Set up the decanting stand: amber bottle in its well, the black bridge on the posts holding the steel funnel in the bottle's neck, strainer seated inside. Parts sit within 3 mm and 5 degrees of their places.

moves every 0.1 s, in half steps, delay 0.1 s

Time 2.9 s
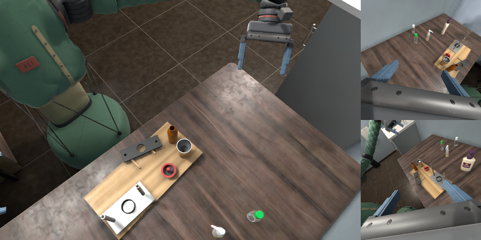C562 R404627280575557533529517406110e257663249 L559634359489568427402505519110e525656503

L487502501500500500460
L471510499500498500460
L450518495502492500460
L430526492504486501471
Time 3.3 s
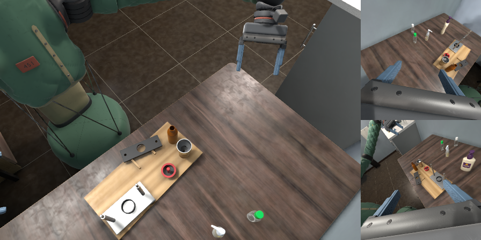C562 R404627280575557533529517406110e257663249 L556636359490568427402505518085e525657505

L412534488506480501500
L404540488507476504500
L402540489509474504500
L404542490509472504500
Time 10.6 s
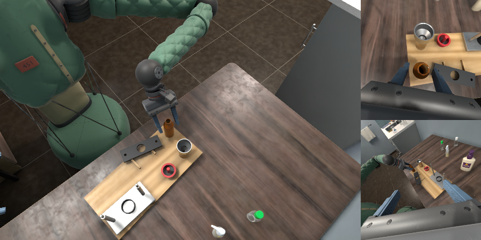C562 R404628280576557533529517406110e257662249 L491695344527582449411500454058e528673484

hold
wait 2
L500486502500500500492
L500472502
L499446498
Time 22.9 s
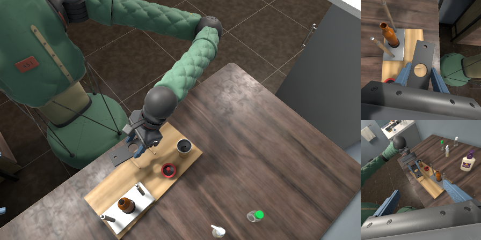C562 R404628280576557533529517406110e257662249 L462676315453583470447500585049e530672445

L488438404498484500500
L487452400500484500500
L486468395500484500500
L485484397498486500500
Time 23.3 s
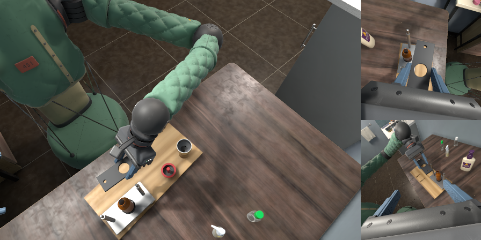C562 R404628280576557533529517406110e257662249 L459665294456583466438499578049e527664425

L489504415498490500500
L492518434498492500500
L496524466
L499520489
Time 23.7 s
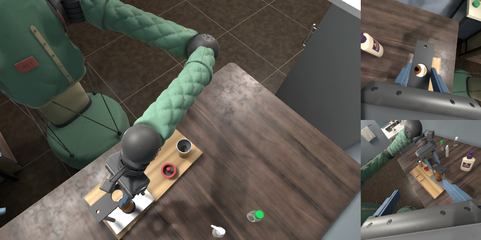C562 R404628280576557533529517406110e257662249 L457667277459583463432500574049e522662409

L500512500
hold
hold
hold
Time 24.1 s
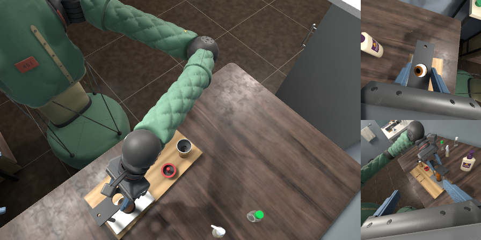C562 R404627280576557533529517406110e257662249 L457669276459583462432500574049e521664408

L500502502
L501510502498500500500
L501516504
L499516504
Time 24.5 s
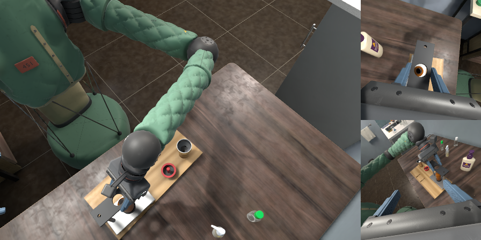C562 R404628280576557533529517406110e257662249 L457671276459583462432501574049e521665409

L500516502
L500516502
L500514502
L499510504
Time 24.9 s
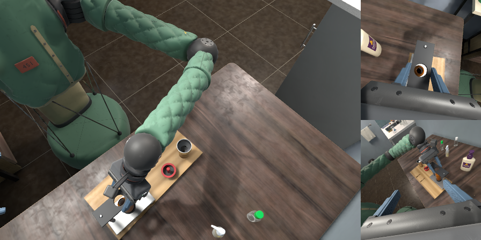C562 R404628280576557533529517406110e257662249 L456675276459583462432501574049e521667410

L500506502
L500504502
hold
hold
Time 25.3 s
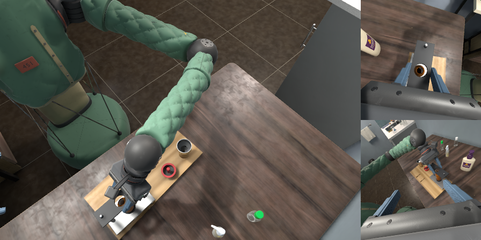C562 R404627280576557533529517406110e257662249 L456677276459583462432501574049e521668410

hold
hold
L500498502498500500515
hold
L499498504500500500500
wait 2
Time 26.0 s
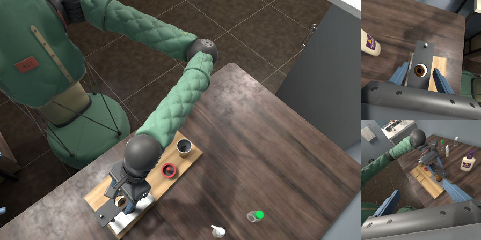C562 R404628280576557533529517406110e257662249 L456677276460583461432501574064e521668410

hold
L501490502
L505480505
L510460511
L514438518500496500500e507470506
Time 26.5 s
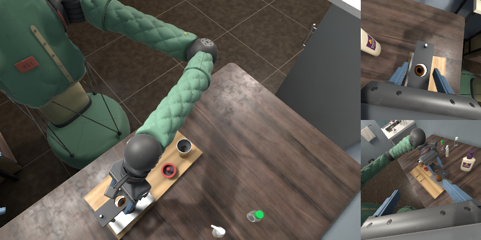C562 R404628280576557533529517406110e257662249 L457676276460583462432501574064e522667410

L522426526500488500500e512460518
L532426537498476500500
L543440550498466501514
L546460561498464501500
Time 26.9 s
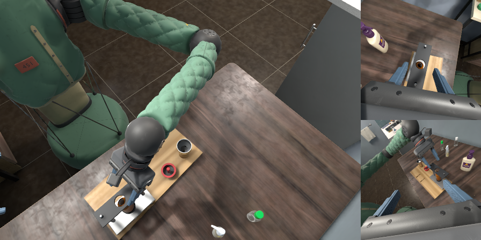C562 R404628280576557533529517406110e257662249 L461662281463583458426502567064e524659415

L551480567500462502500
L549494568500462502500
L547506568500462500500
L549512568500462500500
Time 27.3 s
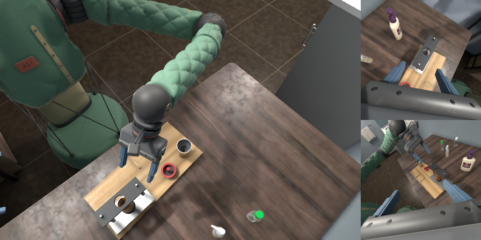C562 R404627280576557533529517406110e257662249 L472658294475582448410501545078e529656432

L549516568498462500500
L549520568498462501500
L548526570500462502500
L549528568500464500500
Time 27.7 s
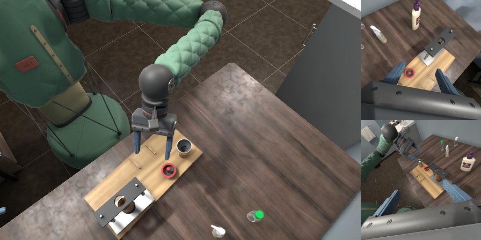C562 R404627280576557533529517406110e257662249 L482661308491581443402501518078e532657450

L547530566500462500500e501504570
L547532566500462502500
L546536561500462502500
L545544557500462500500
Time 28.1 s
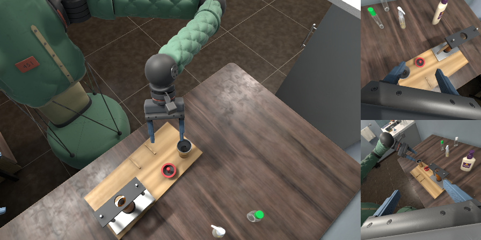C562 R404628280576557533529517406110e257662249 L492668321506581442400500490078e532658466

L541552548500468500500
L531554531498478500500
L521548514500486500500
L510534502
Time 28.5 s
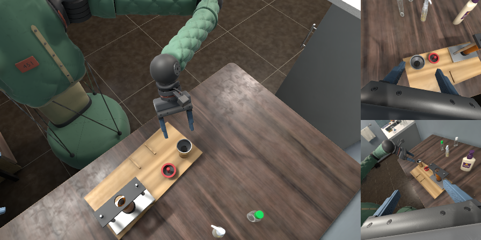C562 R404627280576557533529517406110e257662249 L501679331519581444405500468078e531663477

L502518499
hold
L500498502
hold
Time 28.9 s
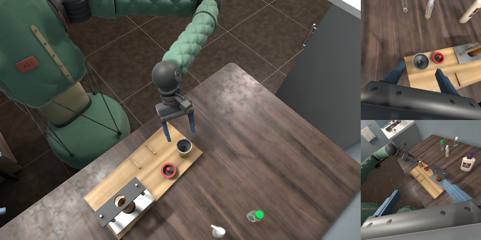C562 R404628280576557533529517406110e257662249 L502684330520581445406500466078e531665477

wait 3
L500498502
hold
hold
L501506496
L505516489
L509530482e500516484
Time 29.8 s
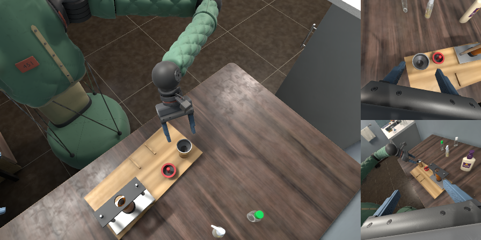C562 R404627280576557533529517406110e257662249 L502685330520581445406500466078e531665477

L510538476e500518477
L508536477e500520477
L507528481e499520479
L505518489e500512485
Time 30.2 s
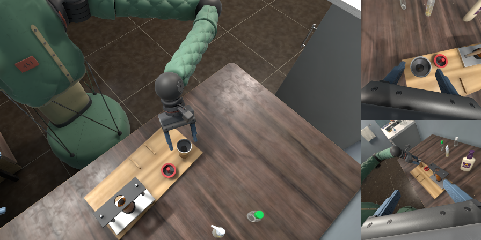C562 R404628280576557533529517406110e257662249 L504692325520581445406500466078e530668473

L504512493
hold
L500500500
L500498502498500500468
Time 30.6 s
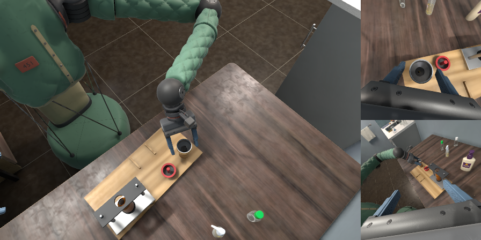C562 R404627280576557533529517406110e257662249 L505695323520581445406500466078e530670472

hold
hold
hold
hold
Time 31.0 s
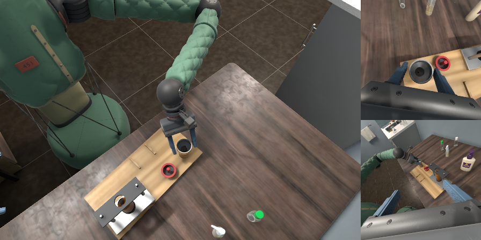C562 R404627280576557533529517406110e257662249 L505695323520581444406500466065e530670472

hold
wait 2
L500486502
L500472502
L500450502
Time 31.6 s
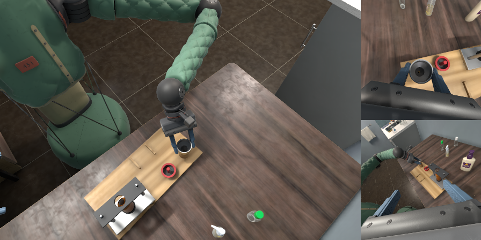C562 R404628280576557533529517406110e257662249 L505694323520581444406500466052e530670472

L500432502
L496408499
L487396493500504500500e508456469
L473400477500506500500e507456448
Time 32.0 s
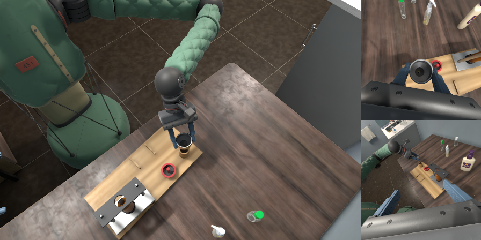C562 R404627280576557533529517406110e257662249 L504679322520581444406500466052e531664470

L460410461500508500500e506462429
L446426447500510500500e502468412
L434438436500512500500e499472401
L429450430498510500500
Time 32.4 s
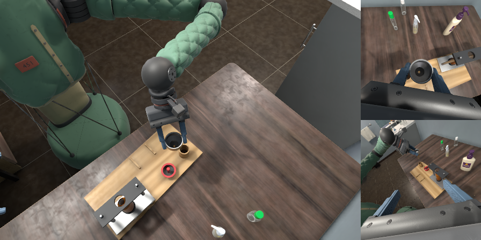C562 R404627280576557533529517406110e256662249 L495662312516581443404500472052e532655457

L427460430498510500500
L424464427500510500500
L424470427500510500500
L424476425498510500500
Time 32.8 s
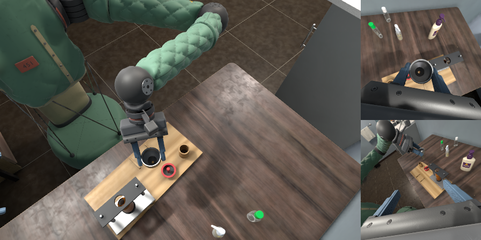C562 R404628280576557533529517406110e257662249 L480654297512581443402500479052e531650436

L424482425498510500500
L427492430500510500500e472490406
L431504433500510500500
L446522451
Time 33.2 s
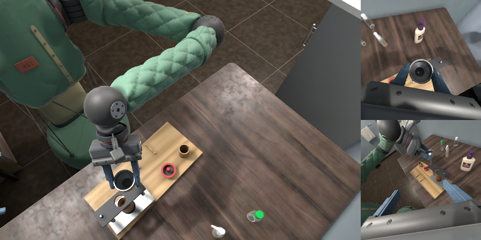C562 R404628280576557533529517406110e257662249 L464652281508581442401500486052e525647415

L466536471498504501500
L486532488
L496520499
L499508504
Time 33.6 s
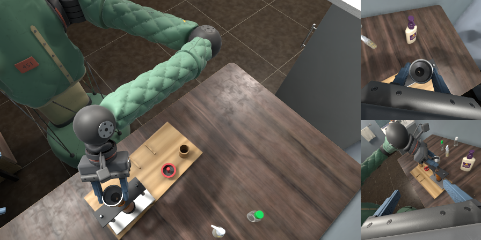C562 R404628280575557533529517406110e257662249 L458659275506581441401500489052e522650407

hold
hold
hold
L501504502
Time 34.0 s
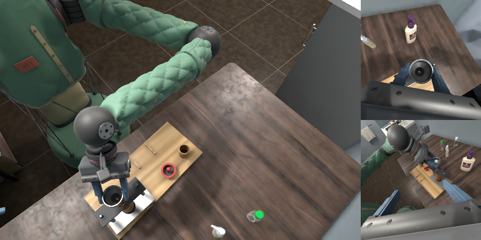C562 R404628280576557533529517406110e257662249 L457660275506581441401500489052e522651407

L501514502
L500522502
L499524504
L499524504
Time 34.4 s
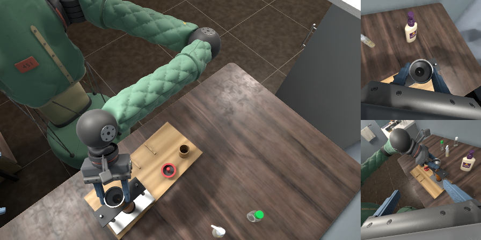C562 R404628280576557533529517406110e257662249 L458663275506581441401500489052e522653407

L500524502
L500526502
L500524502
L500516502
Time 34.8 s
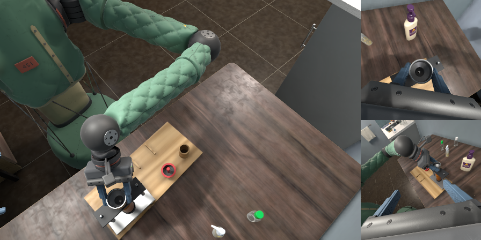C562 R404628280576557533529517406110e257662249 L458670275506581441401500489052e522656408

L500510502
L501506504
L501502504
hold
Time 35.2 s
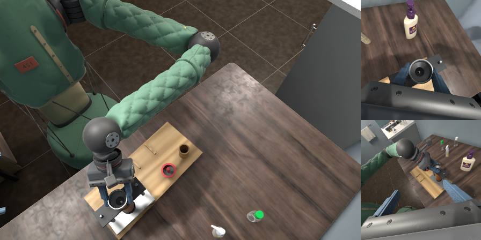C562 R404628280576557533529517406110e257662249 L458672275506581441401500489052e522659409

hold
L500500502500500500515
hold
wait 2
L499490504
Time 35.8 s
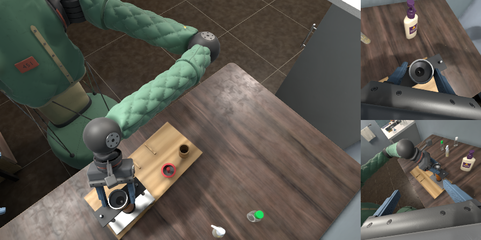C562 R404628280576557533529517406110e257662249 L458673275506581441401500489067e522659409

L498478508
L498462516
L500446523
L508446535
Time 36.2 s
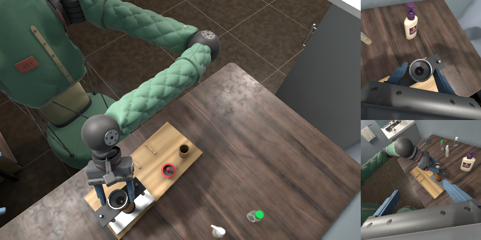C562 R404628280576557533529517406110e257662249 L458669276506581441401500489067e522657409

L522460551500498500500e515482539
Re504506499 L539486566500494500468e522494557
L552510577500492500500
L562534582500492500500
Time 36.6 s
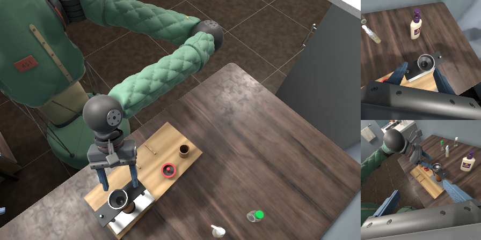C562 R404627280576556533529516406110e257661249 L462661285508580441401500487067e526652418

L564540580500490500500
L561550578500490500500
L560556573500492500500
L559562567500492500500e506534588
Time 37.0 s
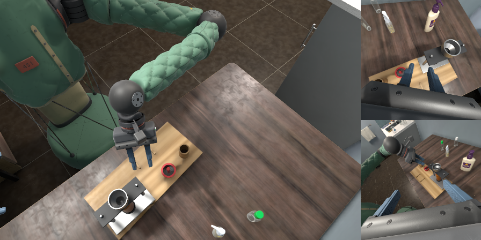C562 R404627280576557533529517406110e257662249 L475670301512580442402500480035e530659438

L557570560502492500500e503534583
L545568542500492500500e498534557
L531566523e495534534
L519554505500498498500
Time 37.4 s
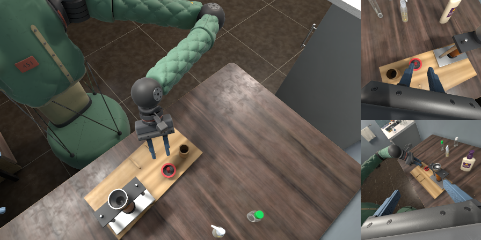C562 R404627280576557533529517406110e256662249 L486684313515581443403500475035e532665456

L509532498
L500516498
L500504500
hold
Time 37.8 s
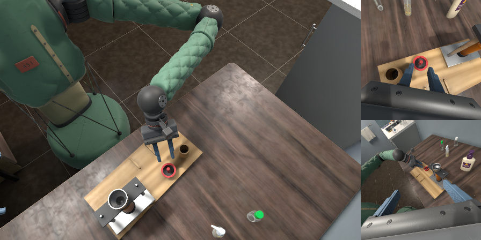C562 R404628280576557533529517406110e256662249 L489693313516581443403501474035e531669458

hold
hold
L500506498
L502514492500498502500
L503526482
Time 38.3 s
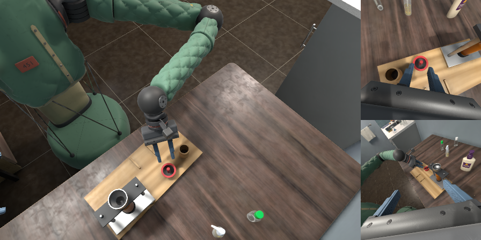C562 R404627280576557533529517406110e257662249 L489693313516581443403501474035e531670458

L504534476
L506534477
L504524483498500500500
L502514490
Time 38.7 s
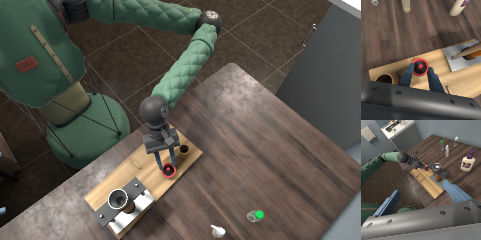C562 R404628280576557533529517406110e257662249 L490700308516581443404500473035e530674454

L503510495
L503504497
hold
hold
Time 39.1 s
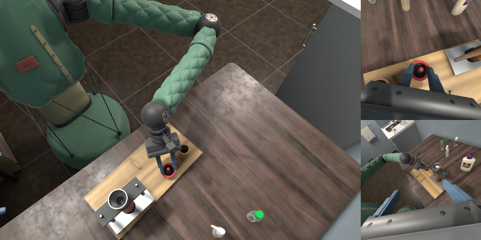C562 R404627280576557533529517406110e257662249 L491703306516580443404500473035e530676453

L499496504500500500473
hold
hold
hold
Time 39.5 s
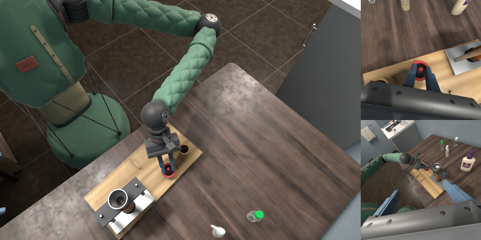C562 R404628280576557533529517406110e257662249 L490703306516580443404500473023e530676453

hold
hold
L500498502500500500497
L500498502500500500497
L500498502500500500497
L500498502500500500504
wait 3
L500486502
L500474502
L500452502e504476491
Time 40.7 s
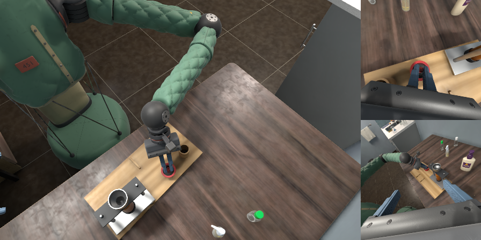C562 R404628280576557533529517406110e257662249 L490702306516581443404500473011e530675453

L498432500500502500500e506464485
L493410496500504500500
L487398493500506500500
L479394484500508500500
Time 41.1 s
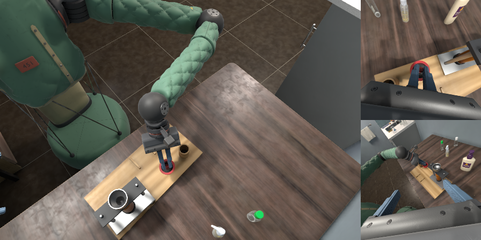C562 R404628280576557533529517406110e256662249 L489687305515581443403500475011e531668450

L473398477500508500500
L461406465498506500500e496454435
L451410457498506500500e493454424
L443424450500508500500e487462414
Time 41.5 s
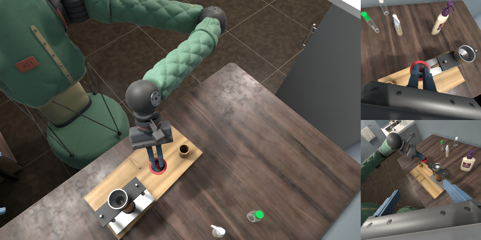C562 R404628280576557533529517406110e257662249 L483667299512580442402500480011e531658441

L440432445500508500500e483466413
Re504500499 L435442440498506500500e481468406
L429448438498506500500
L432470441500506502500
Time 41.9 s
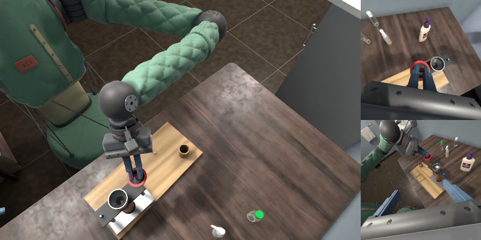C562 R404628280576557533529517406110e256661250 L470654286509580441401500485011e528649423

L442482446500506502500
L456512462
L472530478498502500500
L489530493
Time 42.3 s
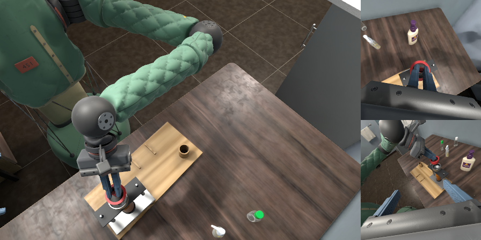C562 R404628280576557533529517406110e257662249 L459653276507581441401500488011e523647408

L496522501
L499508504
hold
hold
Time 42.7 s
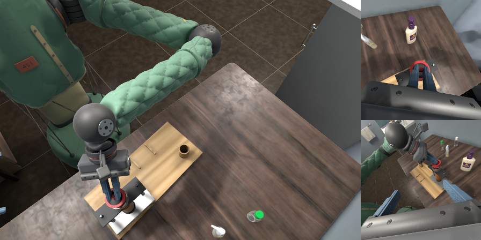C562 R404627280576557533529517406110e257662249 L458658275506580441401499489011e522650407

hold
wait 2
L501498504
hold
L501496504
